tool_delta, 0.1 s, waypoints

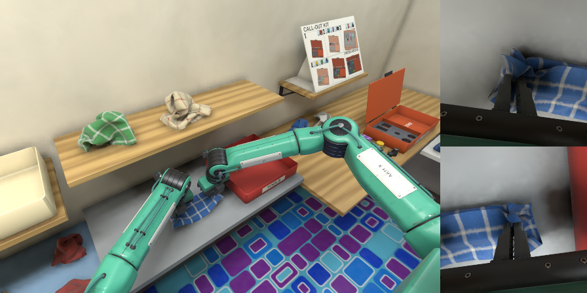R -42 724 637, -16 96 21, 81 0 59, 3. L -166 724 545, -14 97 20, 80 0 60, 9. Base. Camera 1605, 0 61 79, 100 1 0

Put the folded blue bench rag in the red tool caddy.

R499500508499500500499 L499501507500500500496 B500500500
